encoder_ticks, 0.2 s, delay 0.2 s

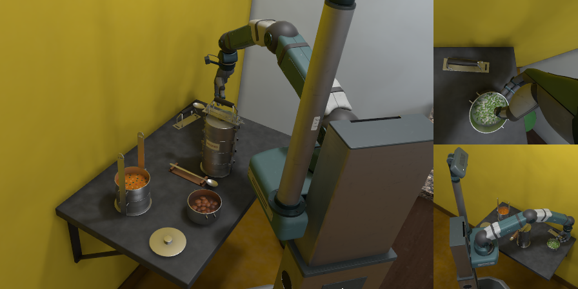R joints -8 65 57 58 13, 664 110 94, -60 5 -80, 79 -7 -61, 32, tips 15 23 124, 21 71 125, 4 70 125. Torso joints 690. Base. Camera -683 583 964, 75 -27 -60, -27 -96 9
1954,2785,2697,2713,2197,32,15,23,124,21,71,125,4,70,125,690,0,0,2048

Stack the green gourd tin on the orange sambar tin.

1964,2801,2673,2719,2192,32,15,23,124,21,71,125,4,70,125,690,0,0,2048
